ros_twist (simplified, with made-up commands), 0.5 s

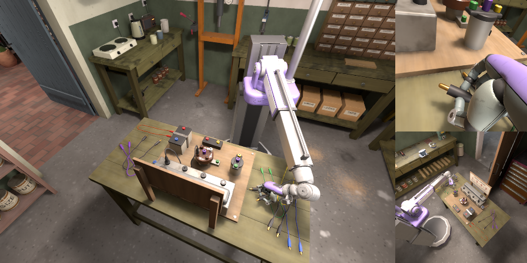R 736 -66 868, 23 -34 -91, -83 -55 0, 0, tips 18 33 104, 19 59 104, 7 32 71, -8 29 66, -17 30 58. Base. Camera 1155 -319 1762, -69 -9 -72, -11 99 -2

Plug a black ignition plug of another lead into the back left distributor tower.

twist: {linear: {x: -0.013, y: 0.009, z: 0.122}, angular: {x: -0.15, y: 0.00, z: 0.37}}
gripper: {position: 0.000}
thumb: {thumb_x: 0.000, thumb_y: 0.000, thumb_z: 0.000}
index: {index_x: 0.000, index_y: 0.000, index_z: 0.000}
middle: {middle_x: 0.000, middle_y: 0.001, middle_z: -0.002}
ring: {ring_x: -0.001, ring_y: 0.001, ring_z: -0.003}
little: {little_x: -0.001, little_y: 0.002, little_z: -0.002}
cmd_vel: {linear: {x: 0.000, y: 0.000}, angular: {z: 0.000}}
